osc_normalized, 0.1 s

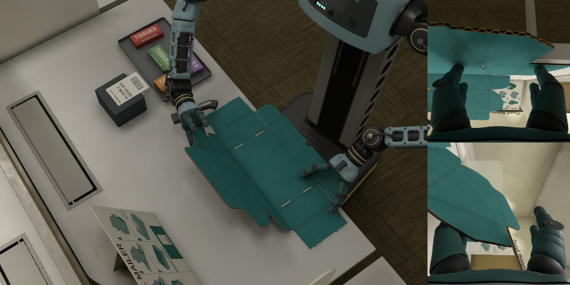R 557 -95 901, 44 88 18, -8 -16 98, 112, tips 19 -66 131, 19 66 131, -19 66 131, -19 -66 131. L 403 222 777, 78 -18 -60, 22 98 -1, 112, tips 17 67 131, 19 -65 131, -19 -66 131, -19 66 131. Base. Camera 1100 489 2316, -35 -34 -87, -68 73 -2

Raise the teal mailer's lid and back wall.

[-0.073, 0.015, 0.032, 0.027, -0.009, 0.076, -1.00, 0.000, 0.000, 0.000, 0.000, 0.000, 0.000, 0.000, 0.000, 0.000, 0.000, 0.000, 0.000, 0.000, 0.000, 0.000, 0.000, 0.000, 0.000, -1.00, 0.006, -0.001, 0.004, 0.000, 0.000, 0.000, 0.000, 0.000, 0.000, 0.000, 0.000, 0.000, 0.000, 0.000, 0.000]
